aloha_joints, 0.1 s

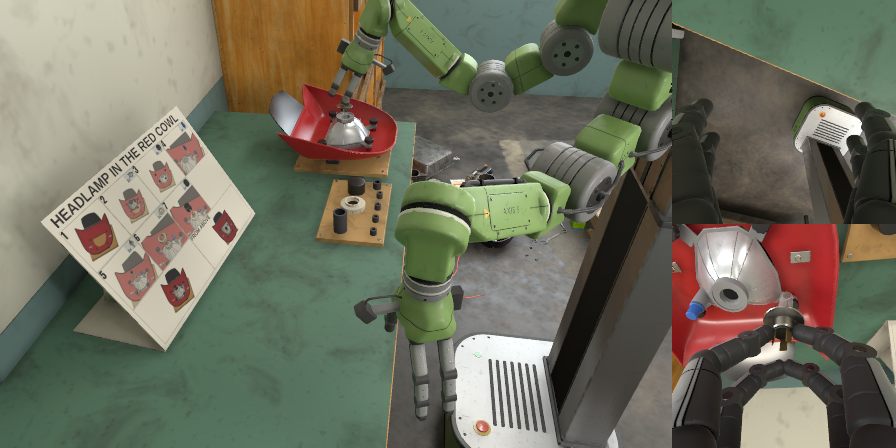R joints 5 5 37 89 132 133 39, 594 -240 181, 43 -2 -90, 4 100 0, 15, tips 18 -16 146, 18 15 145, -18 5 142, -18 -5 142. L joints 48 -17 79 48 57 -144 120, 362 507 125, 0 0 -100, 36 -93 0, 126, tips 18 74 147, 18 -74 147, -18 -74 147, -18 74 147. Torso joints 785. Base. Camera 386 979 730, 14 -78 -61, -99 -17 -2
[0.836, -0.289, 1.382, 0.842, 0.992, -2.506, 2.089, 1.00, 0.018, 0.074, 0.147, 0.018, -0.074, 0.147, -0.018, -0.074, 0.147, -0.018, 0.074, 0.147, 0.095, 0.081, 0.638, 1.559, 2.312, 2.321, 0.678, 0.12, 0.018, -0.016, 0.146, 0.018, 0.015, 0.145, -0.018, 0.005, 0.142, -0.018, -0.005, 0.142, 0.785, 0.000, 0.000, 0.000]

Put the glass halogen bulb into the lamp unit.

[0.835, -0.289, 1.382, 0.843, 0.991, -2.506, 2.089, 1.00, 0.018, 0.074, 0.147, 0.018, -0.074, 0.147, -0.018, -0.074, 0.147, -0.018, 0.074, 0.147, 0.211, 0.130, 0.615, 1.511, 2.378, 2.288, 0.606, 0.00, 0.018, 0.005, 0.136, 0.018, -0.014, 0.130, -0.018, -0.014, 0.131, -0.018, 0.013, 0.132, 0.785, 0.000, 0.000, 0.000]
